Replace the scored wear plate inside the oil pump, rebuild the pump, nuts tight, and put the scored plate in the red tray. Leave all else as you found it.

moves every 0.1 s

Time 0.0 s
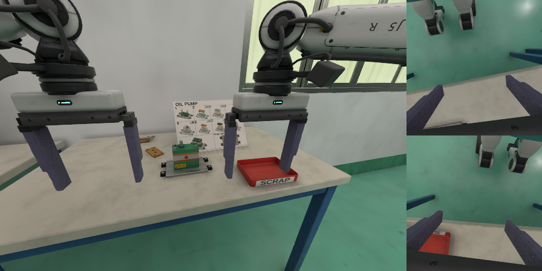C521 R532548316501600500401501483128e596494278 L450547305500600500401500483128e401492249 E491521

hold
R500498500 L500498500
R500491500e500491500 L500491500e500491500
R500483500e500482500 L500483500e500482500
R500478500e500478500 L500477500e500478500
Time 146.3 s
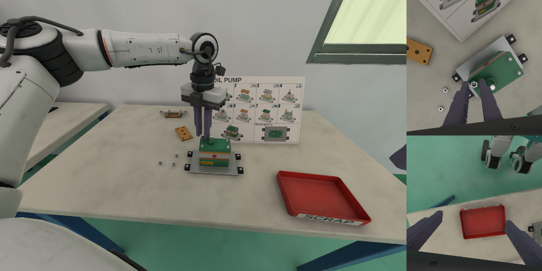C538 R594541278500600500408500540128e617494209 L500576346500600500580500440021e431509318 E524538

L500500500500551500500
L500500500500551500500
L500500500500551500500e499504501
L500500500500551500500
L500500500500551500500
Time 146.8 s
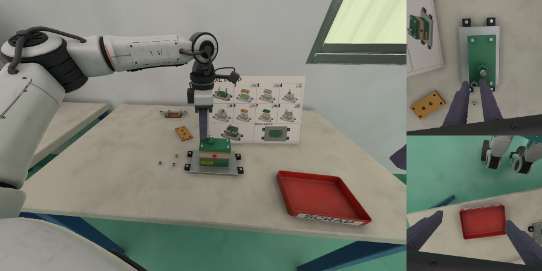C538 R594541278500600500408500540128e617494209 L501576346500600500504500400021e430513320 E524538

L500500500500550500500
L500500500500550500500
L500501500500552500500e500504501
L500506500500554500500
L500509500500552500479
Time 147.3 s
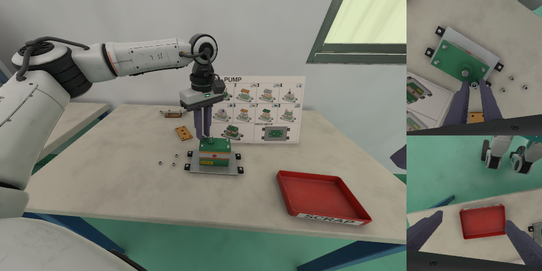C538 R594541278500600500408500540128e617493209 L501578346500600500413500451021e430516321 E524538

L500507500500532500500
L500502500500511500500
hold
L500500500
hold
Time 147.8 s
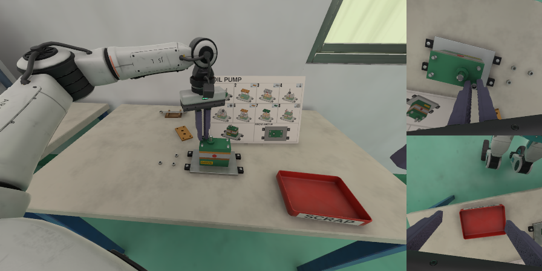C538 R594541278500600500408500540128e617493209 L500579346500600500405500469012e430518321 E524538

L500500500500496500500
L500500500500476500500
L500500500500456500500e500493498
L500500500500448500500
L500500500500446500500
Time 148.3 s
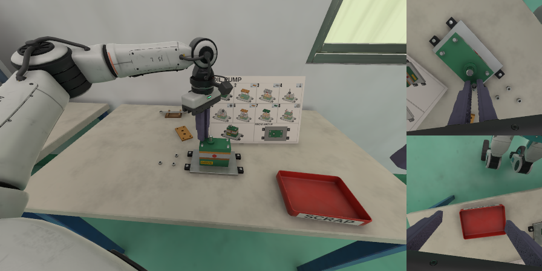C538 R594541278500600500408500540128e617493209 L500579346500600500445500417012e430516321 E524538

L500500500500445500500
L500500500500445500500
L500500500500446500500e501492498
L500500500500446500500
L500500500500446500500
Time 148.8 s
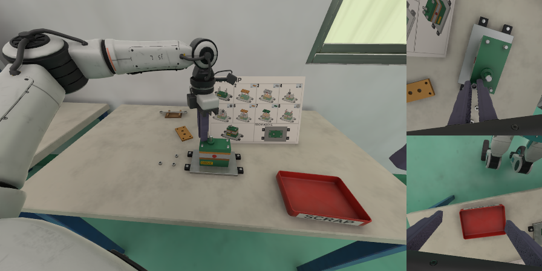C538 R594541278500600500408500540128e617494209 L501579346500600500545500411012e430513320 E524538

L500500500500446500500e501492497
L500500500500446500500
L500500500500445500500
L500500500500445500500
L500500500500446500500e502491496
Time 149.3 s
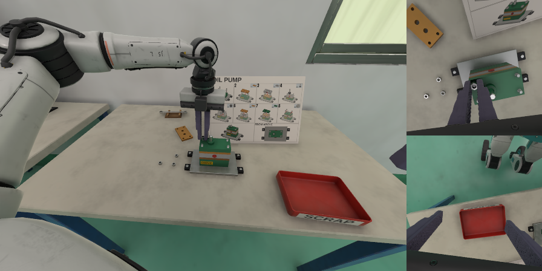C538 R594541278500600500408500540128e617494209 L500579346500600500599500484012e431509318 E524538

L500500500500446500500
L500500500500446500500
L500500500500446500500
L500500500500446500500e503490496
L500500500500446500500
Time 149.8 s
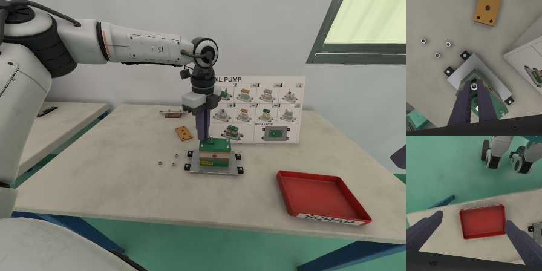C538 R594541278500600500408500540128e617493209 L500579346500600500555500583012e432504316 E524538

L500500500500449500510
L500500500500469500505
L500500500500490500500
hold
L500500500500500500500
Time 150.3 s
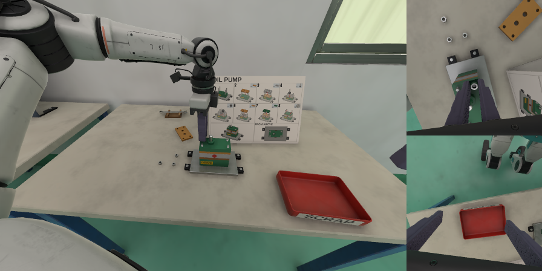C538 R594541278500600500408500540128e617494209 L501579346500600500520500598017e433502315 E524538

hold
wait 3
L500495500500512500500
L500491500500525500504
L500494500500537500500
L500498500500546500500
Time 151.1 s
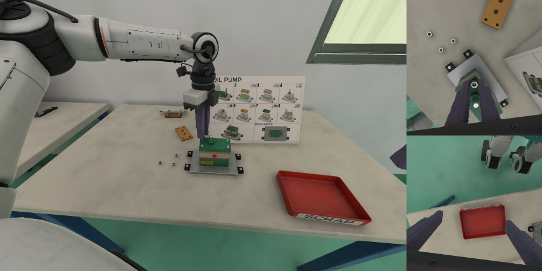C538 R594541278500600500408500540128e617494209 L501576346500600500560500580021e432503316 E524538

L500500501500550500500e499506503
L500501500500551500500
L500500500500551500500
L500500500500551500500
L500500500500551500500
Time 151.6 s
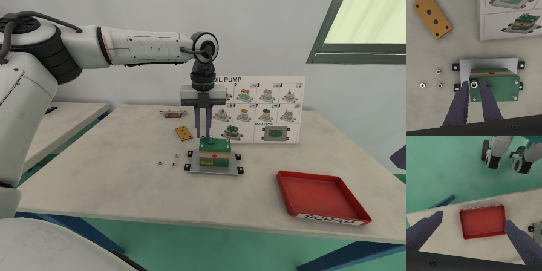C538 R594541278500600500408500540128e617494209 L501576346500600500600500504021e431508318 E524538

L500500500500551500500e498505502
L500500500500551500500
L500500500500551500500
L500501500500551500500
L500500500500551499500
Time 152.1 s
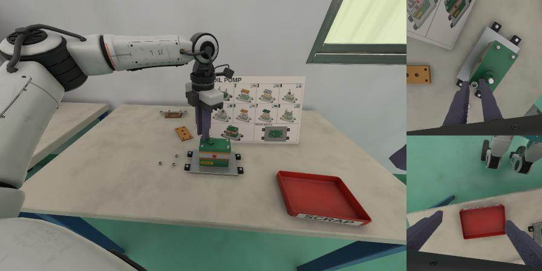C538 R594541278500600500408500540128e617494209 L501577346500600500551500414021e431512319 E524538

L500500500500550499500e499504501
L500500500500550500500
L500500500500551500500
L500500500500551500500
L500500500500551500500
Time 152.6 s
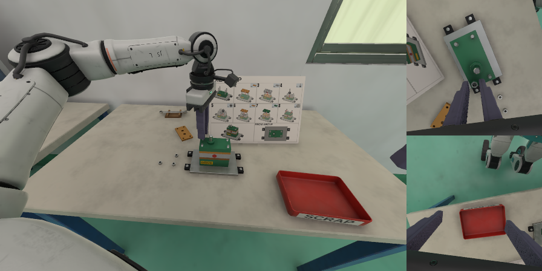C538 R594541278500600500408500540128e617493209 L501576346501600500466500406021e430515320 E524538

L500501500500552500500e500503501
L500505500500554500500
L500508500500551500479
L500507500500532500500
L500502500501511500500
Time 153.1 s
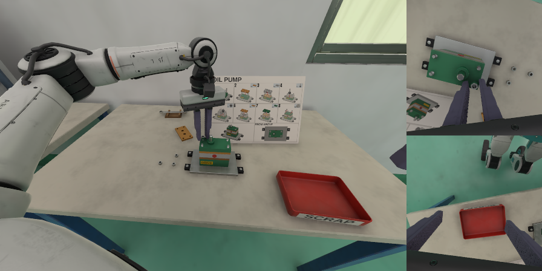C538 R594541278500600500408500540128e617493209 L500579346500600500405500468021e430518321 E524538

hold
hold
hold
L500500500500496500500
L500500500500477500500
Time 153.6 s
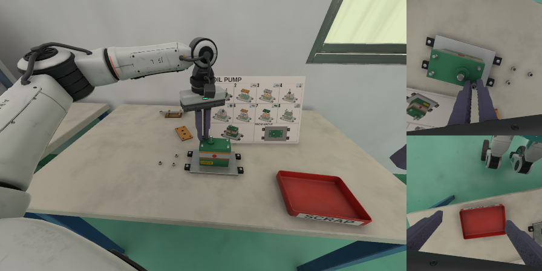C538 R594541278500600500408500540128e617494209 L500579346500600500408500461012e430518321 E524538

L500500500499456500500
L500500500499447500500e501493498
L500500500500446500500
L500500500500446500500
L500500500500446500500
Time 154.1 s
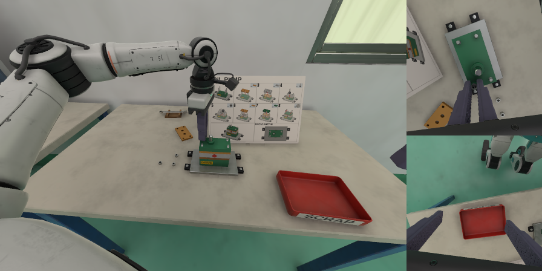C538 R594541278500600500408500540128e617493209 L500579346500600500484500401012e430515320 E524538

L500500500500446500500e501492498
L500500500500446500500
L500500500500446500500
L500500500500445500500
L500500500500445500500e501492497
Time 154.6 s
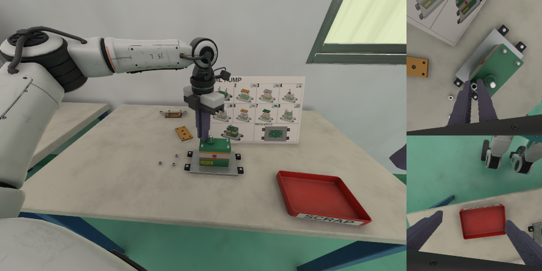C538 R594541278500600500408500540128e617494209 L500579346500600500570500429012e430512319 E524538

L500500500500446500500
L500500500500446500500
L500500500500446500500
L500500500500446500500e502490496
L500500500500445500500
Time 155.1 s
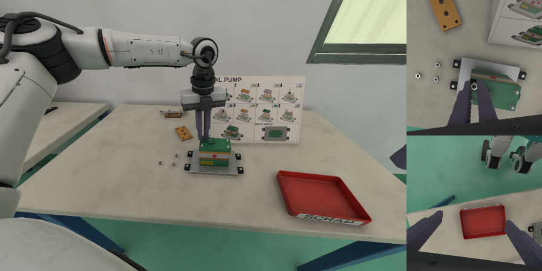C538 R594541278500600500408500540128e617494209 L501579346500600500597500525012e431508318 E524538

L500500500500445500500
L500500500500446500500
L500500500500446500500
L500500500500450500510
L500500500500469500505e502493497
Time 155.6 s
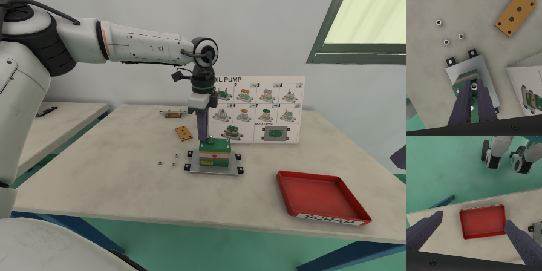C538 R594541278500600500408500540128e617494209 L501579346500600500524500597012e432504316 E524538

hold
L500500500500499500500
hold
hold
hold
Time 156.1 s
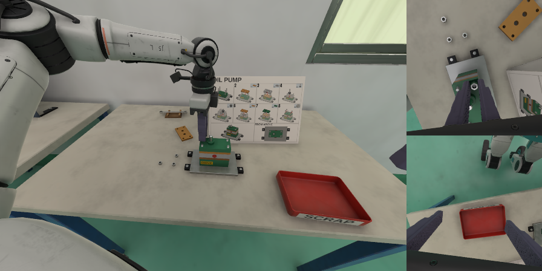C538 R594541278500600500408500540128e617494209 L501579346500600500520500598017e433503316 E524538

hold
L500499500500502500500
L500495500500511500500
L500492500500523500504
L500495500500537500500
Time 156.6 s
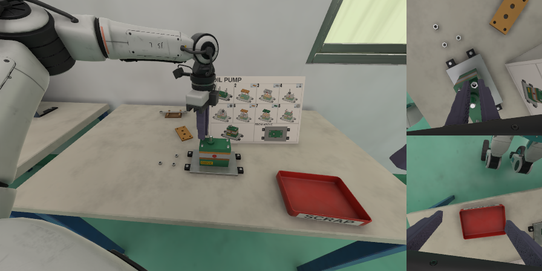C538 R594541278500600500408500540128e617494209 L501576346500600500544500590017e432503316 E524538

L500499500500547500500
L500500500500550500500
L500500500500550500500e498505502
L500500500500551500500
L500500500500551500500
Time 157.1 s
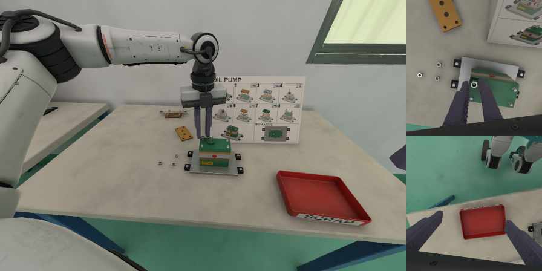C538 R594541278500600500408500540128e617494209 L501576346500600500599500514021e431507318 E524538

L500500501500551500500
L500500500500551500500
L500500500500551500500
L500501500500551500500e498504501
L500500500500551499500
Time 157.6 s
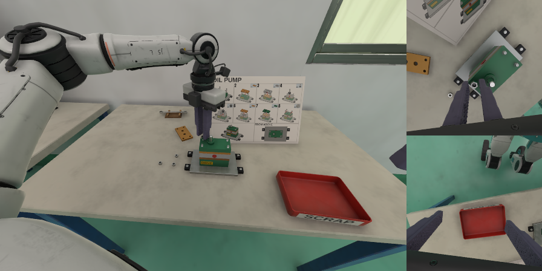C538 R594541278500600500408500540128e617494209 L501576346500600500567500426021e431511319 E524538

L500500500500551500500
L500500500500551500500
L500500500500551500500
L500500500500551500500
L500500500500551500500e500503501
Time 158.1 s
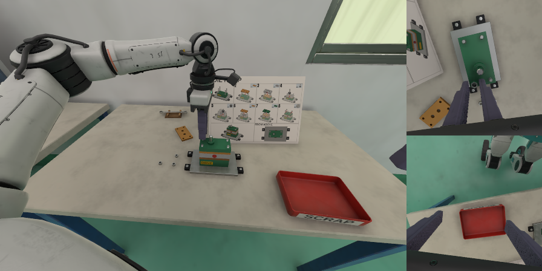C538 R594541278500600500408500540128e617494209 L501576346500600500475500403021e430515320 E524538

L500500500500550500500
L500501500500551500500
L500505500500554500500
L500508500500552500479
L500506500500532500500
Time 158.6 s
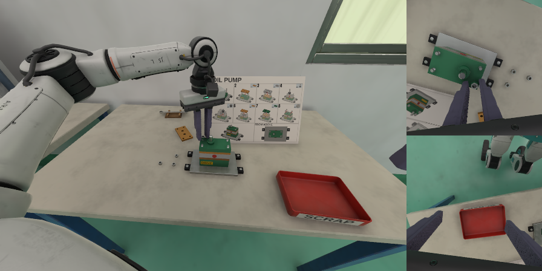C538 R594541278500600500408500540128e617494209 L501579346500600500406500465021e430519321 E524538

L500502500500511500500
hold
hold
hold
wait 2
L500500500500478500500e500494498
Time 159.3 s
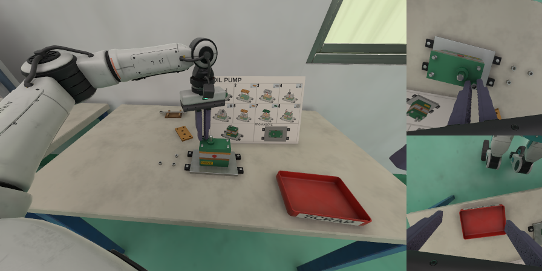C538 R594541278500600500408500540128e617494209 L501579346500600500407500464012e430520322 E524538

L500499500500456500500
L500499500500450500500
L500499500500449500500
L500499500500449500500
L500499500500449500500e501492498
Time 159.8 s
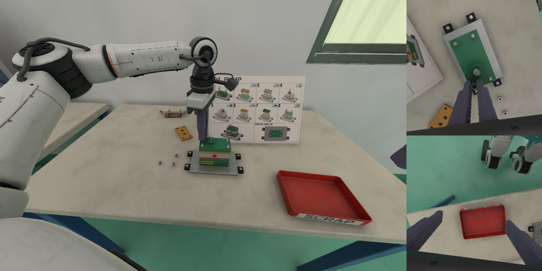C538 R594541278500600500408500540128e617493209 L501578346500600500468500405012e430516321 E524538

L500499500500449500500
L500499500500449500500
L500499500500449500500
L500499500500449500500e501493498
L500499500500450500500
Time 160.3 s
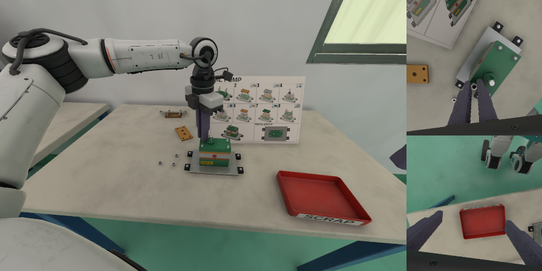C538 R594541278500600500408500540128e617494209 L501579346500600500568500427012e430513320 E524538

L500499500500450500500
L500499500500449500500e501492497
L500500500500449500500
L500500500500449500500
L500499500500452500510
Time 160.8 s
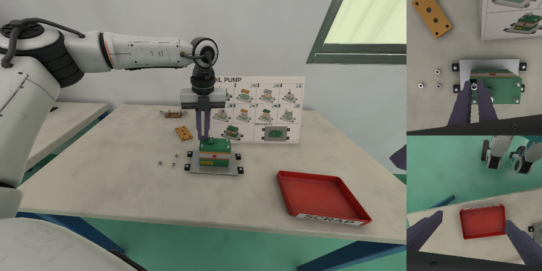C538 R594541278500600500408500540128e617494209 L500579346500600500599500515012e431509318 E524538

L500500500500471500505
L500500500500491500500
hold
L500500500500500500500
hold
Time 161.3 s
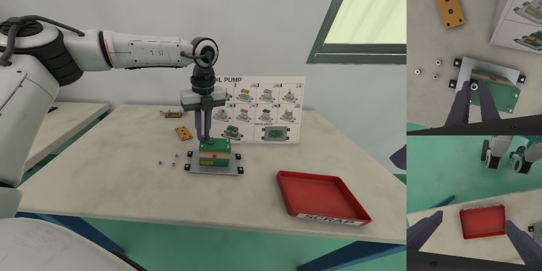C538 R594541278500600500408500540128e617494209 L501579346500600500595500532017e431509318 E524538

L500499500500502500500
L500495500500512500500
L500493500500524500504e499498499
L500495500500538500500e499500500
L500498500500548500500e499505502
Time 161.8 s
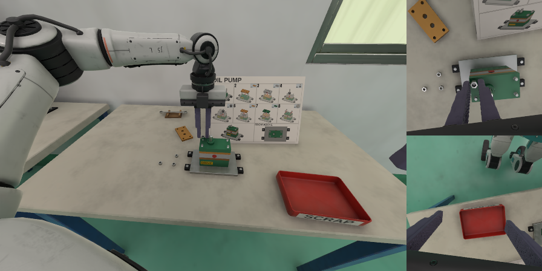C538 R594541278500600500408500540128e617494209 L501576346500600500599500487017e431509318 E524538

L500500500500553500500
L500500500500554500500
L500500500500554500500
L500501500500554500500
L500501500500554500500e499504501
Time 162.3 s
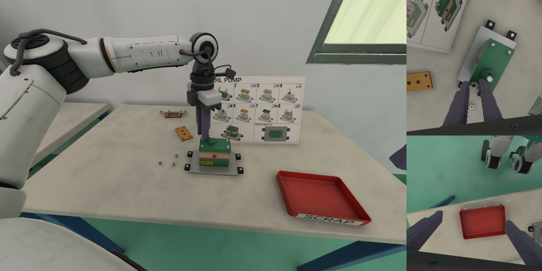C538 R594541278500600500408500540128e617494209 L501576346500600500539500408021e430513320 E524538

L500500500500554500500
L500499500500553500500
L500500500500553500500
L500501500500554500500
L500501500500554500500e500504501
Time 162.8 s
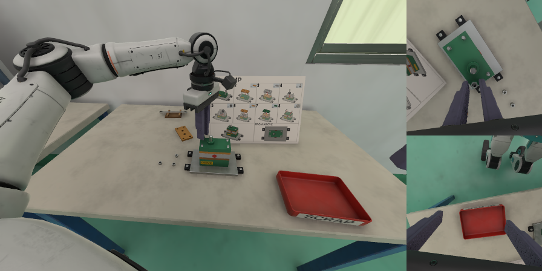C538 R594541278500600500408500540128e617494209 L501576346501600500441500419021e430517321 E524538

L500504500500555500500
L500507500500553500479
L500506500500533501500
hold
L500500500500501500500
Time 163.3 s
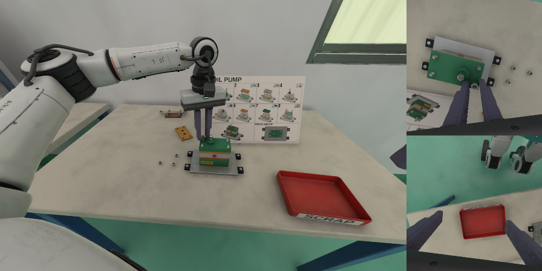C538 R594541278500600500408500540128e617493209 L501578346500600500405500468021e430519322 E524538

hold
hold
L500500500500496500500
L500500500500476500500
L500500500500455500500e500493498
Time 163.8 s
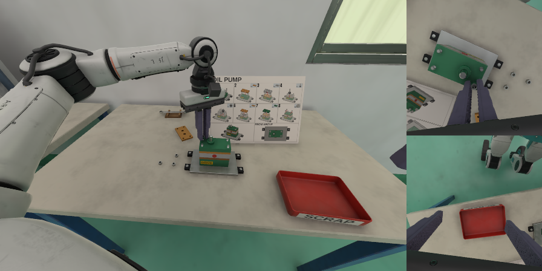C538 R594541278500600500408500540128e617493209 L501578346500600500412500453012e430519321 E524538

L500500500500445500500
L500500500500444500500
L500500500500444500500
L500500500500444500500
L500500500500443500500e500492498
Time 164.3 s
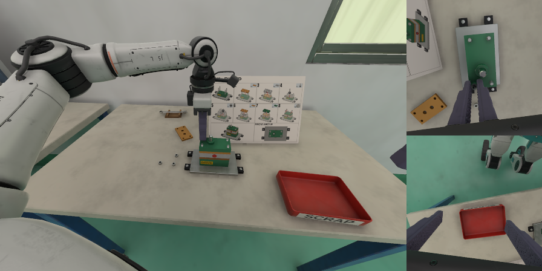C538 R594541278500600500408500540128e617494209 L500578346500600500509500400012e430516321 E524538

L500500500500443500500
L500500500500444500500
L500500500500444500500
L500500500500444500500e501492497
L500500500500444500500
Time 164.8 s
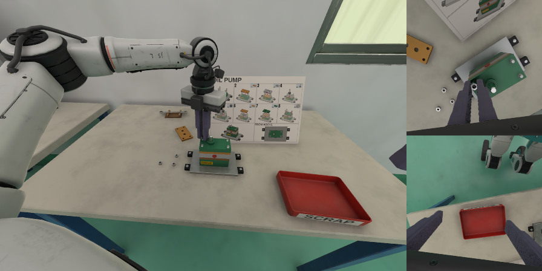C538 R594541278500600500408500540128e617494209 L501579346500600500588500452012e430512319 E524538

L500500500500443500500
L500500500500443500500e503491497
L500500500500444500500
L500500500500444500500
L500499500500444500500
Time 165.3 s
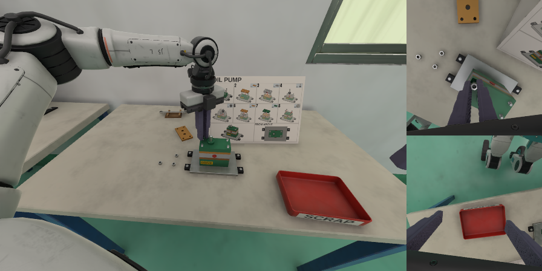C538 R594541278500600500408500540128e617494209 L500578346500600500577500564012e431508318 E524538

L500498500500443500500e503489495
L500496500500443500500
L500496500500448500500
L500498500500468500500
L500500500500489500500
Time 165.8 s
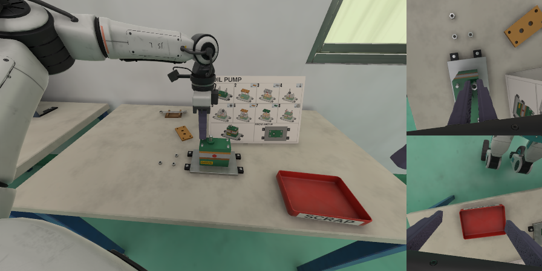C538 R594541278500600500408500540128e617493209 L501577346500600500504500600012e432503315 E524538

L500500500
hold
L500498500
L500488500
L499478500500501500500
L494479500500505500500
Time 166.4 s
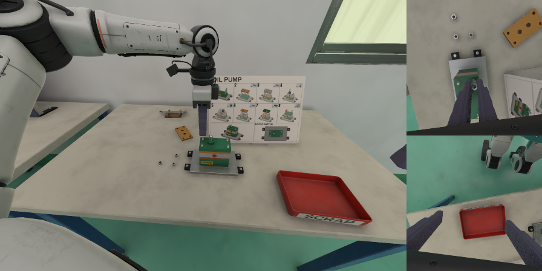C538 R594541278500600500408500540128e617493209 L500572346500600500505500600012e432501315 E524538

L487487501500511500500
L475503503500521500500
L465518504500530500500
L460528504500535500500
L459531504500537501500e465519496
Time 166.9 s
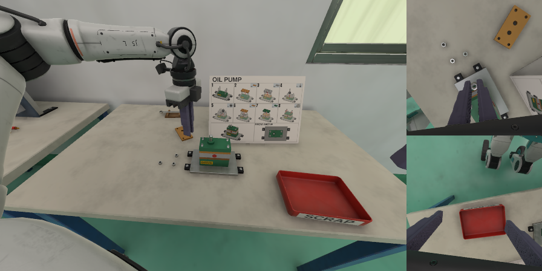C538 R594541278500600500408500540128e617493209 L488574347500600500541500591012e418507314 E524538

L459533504500537501500e467520494
L461534504500537501500e468523493
L463535504500537500500e471523492
L466535503500536500500e474521491
L473533502500531500500e481518493
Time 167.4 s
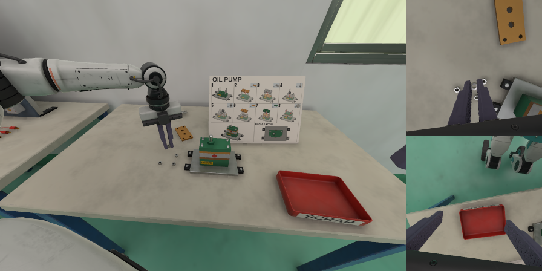C538 R594541278500600500408500540128e617494209 L464595350500600500593500536012e401519309 E524538

L480529502500525501500
L490523501500515500500
L497517500501506500510
L499509500
L500503500
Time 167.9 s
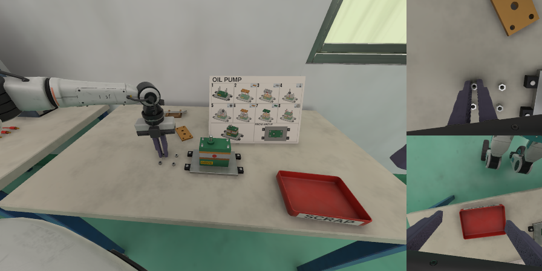C538 R594541278500600500408500540128e617494209 L459606350500600500599500511016e398524308 E524538

hold
hold
hold
L500487500500502500500
L501474500500506500500
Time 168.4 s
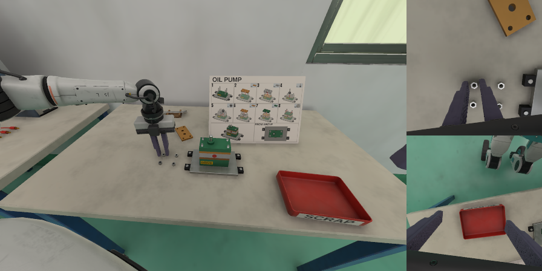C538 R594541278500600500408500540128e617493209 L459604350500600501600500510022e398523308 E524538

L506464499500517500500
L513458498500529500540
L523458496499534500540e515481505
L530462494499535500540
L536467494500536501540
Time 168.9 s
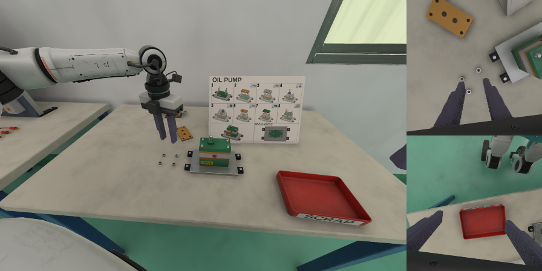C538 R594541278500600500408500540128e617493209 L470581348500600500588500453049e403516310 E524538

L540471493500536500540
L542475492500536500500
L544479492500536500500
L546482492500535500500e538488509
L546486492500534500500e539489507
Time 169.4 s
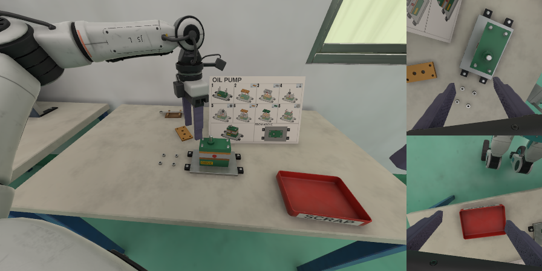C538 R594541278500600500408500540128e617494209 L495569344500600500538500407078e423508316 E524538

L543490493500532499500e537494506
L538496493500529499500
L529502495500523499500
L520507497500517500500
L510505499500509500500
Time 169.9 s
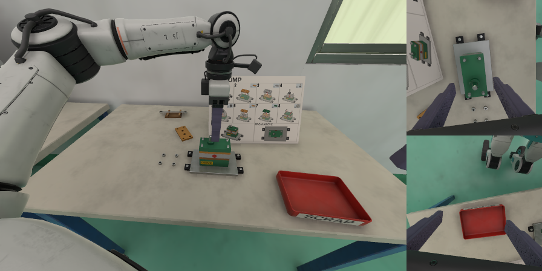C538 R594541278500600500408500540128e617494209 L511569341499600500493500400078e439508319 E524538

L503502499
hold
hold
hold
hold
L500511501
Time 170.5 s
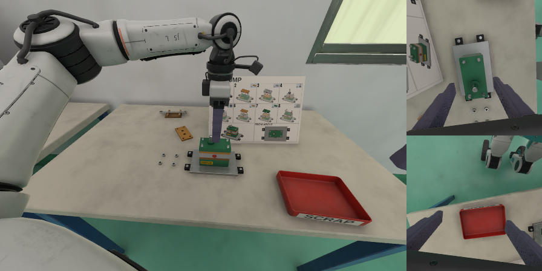C538 R594541278500600500408500540128e617494209 L511569341500600500493500400078e440508319 E524538

L500522501
L500527500
L500527500
L500522500
L500515500
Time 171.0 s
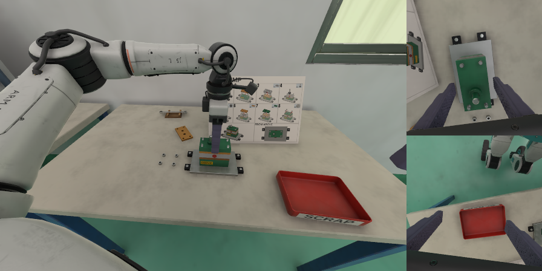C538 R594541278500600500408500540128e617494209 L511582341500600500493500400078e439513321 E524538

L500508500
hold
hold
L500499500500500499460
L500499500500500499460
